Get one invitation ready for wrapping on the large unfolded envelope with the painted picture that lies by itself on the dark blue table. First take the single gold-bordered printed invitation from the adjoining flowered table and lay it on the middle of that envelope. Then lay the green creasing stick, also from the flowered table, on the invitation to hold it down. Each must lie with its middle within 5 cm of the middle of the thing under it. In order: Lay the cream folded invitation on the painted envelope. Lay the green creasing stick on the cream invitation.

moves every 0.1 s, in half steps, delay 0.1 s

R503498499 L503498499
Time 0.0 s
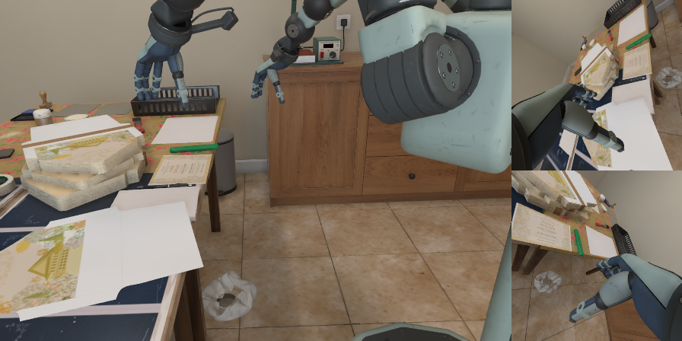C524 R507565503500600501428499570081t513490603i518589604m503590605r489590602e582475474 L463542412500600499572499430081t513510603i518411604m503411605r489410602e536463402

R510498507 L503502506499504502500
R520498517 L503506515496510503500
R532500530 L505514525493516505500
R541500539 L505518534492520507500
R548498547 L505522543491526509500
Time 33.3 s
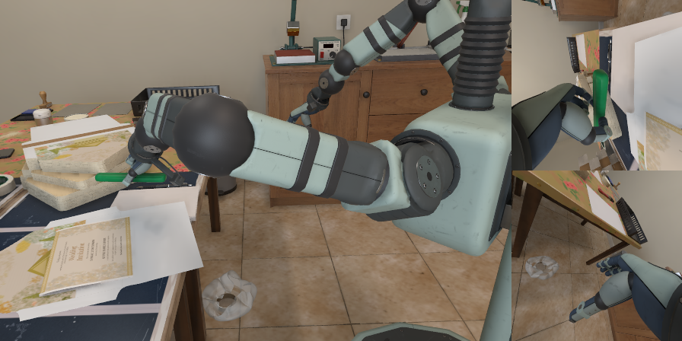C524 R532602528500600501428499570081t513490603i518589604m503590605r489590602e601510489 L430591427433574506491500400013t514479591i515444592m505462552r492464547e492541338

L460518403497506501500e509572444
L460518403500504500500e508588450
L465528412500504500500e507582465
L470544424498504499500e505564478
L479554444
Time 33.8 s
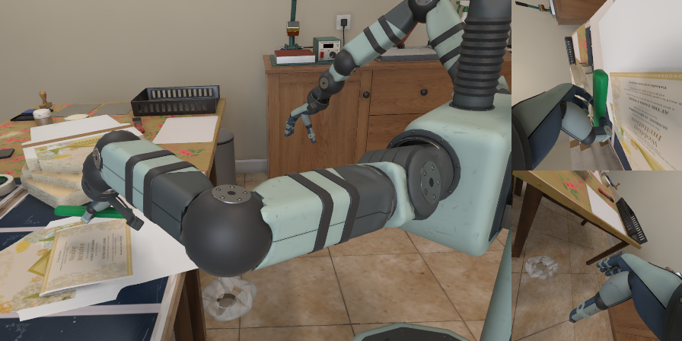C524 R532602528500600501428499570081t513490603i518589604m503590605r489590602e601509489 L419600401434574510485500401013t514479591i515444592m505462552r492464547e495561326

L491556470
L498546490499500502500
L502534496
L503520499
hold
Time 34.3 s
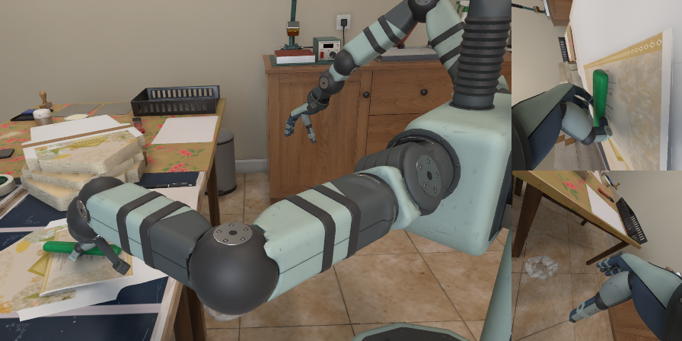C524 R532602528500600501428499570081t513490603i518589604m503590605r489590602e601509489 L417611397434574510485500401013t514479591i515444592m505462552r492464547e496566325

hold
hold
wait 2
L504496502
L503496504
Lt500497499i501508496
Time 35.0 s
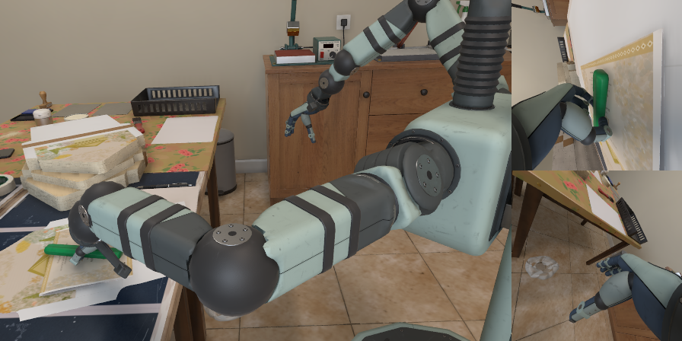C524 R532602528500600501428499570081t513490603i518589604m503590605r489590602e601509489 L417611398434574510485500401013t514479591i515444592m505462552r492464547e495566325

hold
hold
L503494499t500498499i501504498
L503492499t500500499i500500501
L503492499i500499501
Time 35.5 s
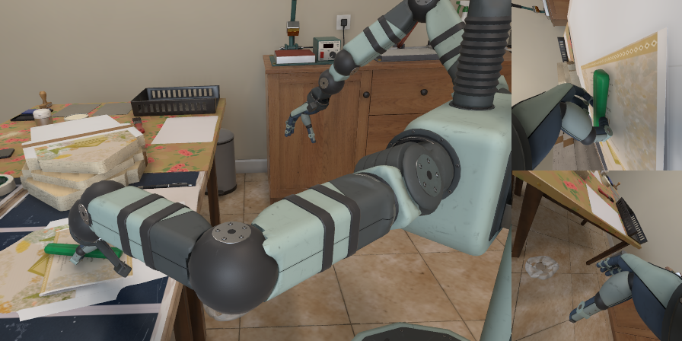C524 R532602528500600501428499570081t513490603i518589604m503590605r489590602e601509489 L417611398434574510485500401013t515479591i515444593m505462552r492464547e495565325

L503494499t500501500i500499500
L503494499t499501500i500499499
L503490499t499502500i500499499
L504484500t499506500i500495499
L504476500t499508500i499491499m500501504r500501504
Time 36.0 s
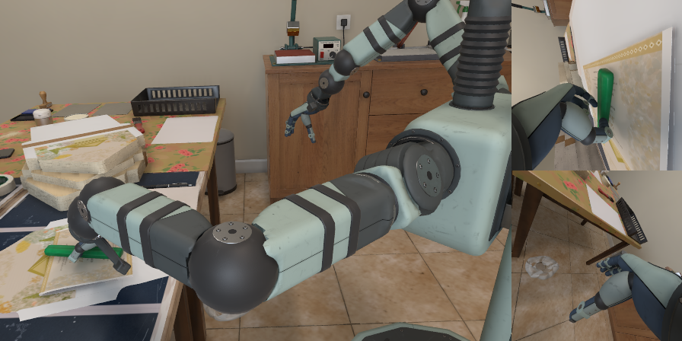C524 R532602528500600501428499570081t513490603i518589604m503590605r489590602e601509489 L417608398434574510485500401020t514483591i515440592m505462553r492464547e495565325

L503464499t497509500i498490499m500502506r500501505
L504452500t498505500m500501507r500500506
L510438503t500502500i499497500m500500505r500501505
L520430506m500499504r500501504
L535426511
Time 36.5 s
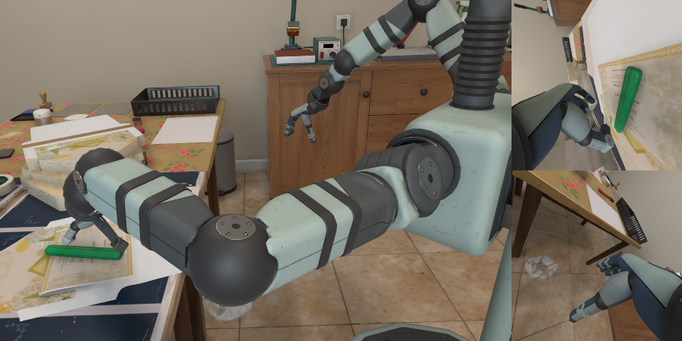C524 R532602528500600501428499570081t513490603i518589604m503590605r489590602e601509489 L420594398434574510485500401030t513490591i513432591m505463561r492466555e495562326

L546432515
L549444514501500498500m500500501
L545458514
L535468511
L528476508
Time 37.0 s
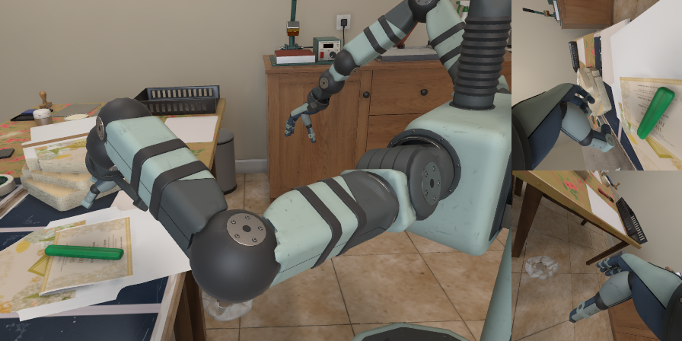C524 R532602528500600501428499570081t513490603i518589604m503590605r489590602e601509489 L430582402434574510485500401030t513490591i513431591m505463562r492466555e496561325

L518486505
hold
hold
hold
hold
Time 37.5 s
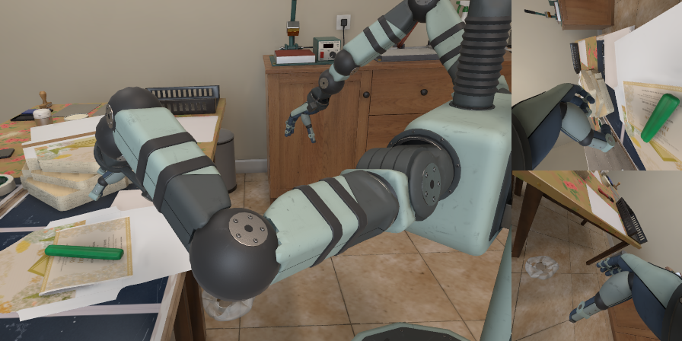C524 R532602528500600501428499570081t513490603i518589604m503590605r489590602e601509489 L432581402434575510485500401030t513490591i513431591m505463562r492466555e496561325

hold
hold
hold
hold
hold
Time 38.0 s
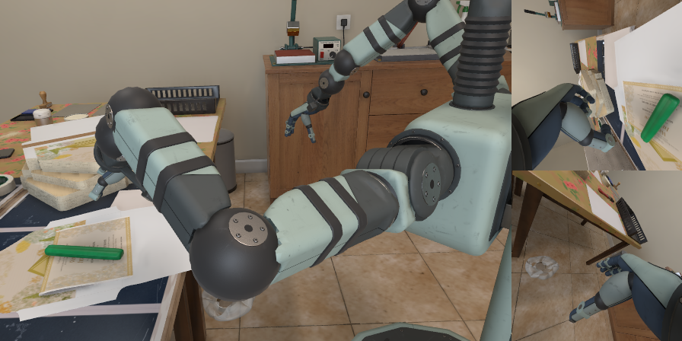C524 R532602528500600501428499570081t513490603i518589604m503590605r489590602e601509489 L432581402434575510485500401030t513490591i513431591m505463562r492466555e496561325

done
